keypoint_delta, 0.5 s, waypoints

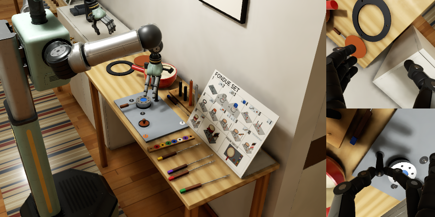R -44 1034 1615, 0 100 0, -34 0 -94, 10, tips 0 -17 144, 23 90 139, 0 11 146, -23 90 139. L -353 932 2077, 32 94 -9, -85 33 41, 88, tips 0 54 145, 23 -52 147, 0 -52 147, -23 -52 147. Base. Camera 1135, 0 59 81, 100 1 0

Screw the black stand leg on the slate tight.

R500500500510499472491499527t500514494i500492504m500483492r500489506 L500500500496501501504498498t500500500i500500500m500500500r500500500 B500500500
